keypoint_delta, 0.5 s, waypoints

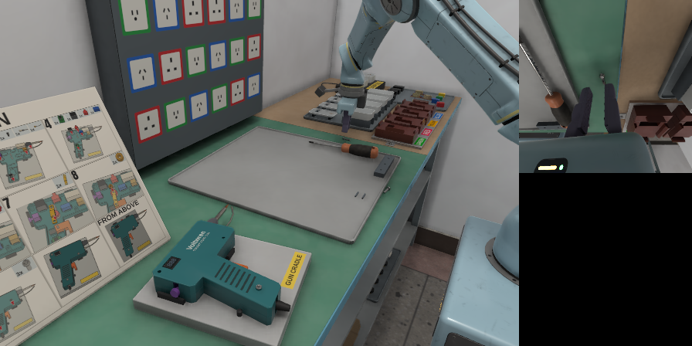R 257 370 1015, 0 100 -1, 37 1 93, 20. Base. Camera 414, 1 46 89, 100 -1 0

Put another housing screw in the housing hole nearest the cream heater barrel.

R501513503499501500499501500
